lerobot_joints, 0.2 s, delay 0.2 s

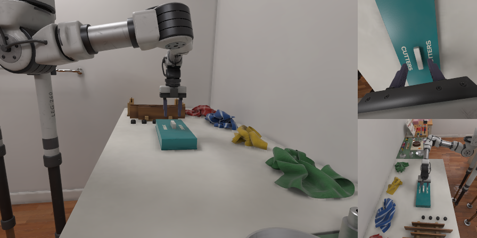R joints -8 102 -98 104 -81 80 -3, 497 433 106, 1 1 -100, 92 40 2, 50. Torso joints 636. Base. Camera 727 -426 272, -22 95 -21, 97 23 4
{"j1.pos": -8.3, "j2.pos": 102.0, "j3.pos": -97.6, "j4.pos": 103.7, "j5.pos": -81.0, "j6.pos": 79.8, "j7.pos": -3.1, "grip.pos": 46, "t1.pos": 635.6, "forward.pos": 0.0, "left.pos": 0.0, "turn_left.pos": 0.0}

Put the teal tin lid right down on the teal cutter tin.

{"j1.pos": -9.2, "j2.pos": 107.4, "j3.pos": -91.1, "j4.pos": 106.1, "j5.pos": -74.4, "j6.pos": 84.3, "j7.pos": 0.9, "grip.pos": 46, "t1.pos": 635.5, "forward.pos": 0.1, "left.pos": 0.3, "turn_left.pos": 0.0}
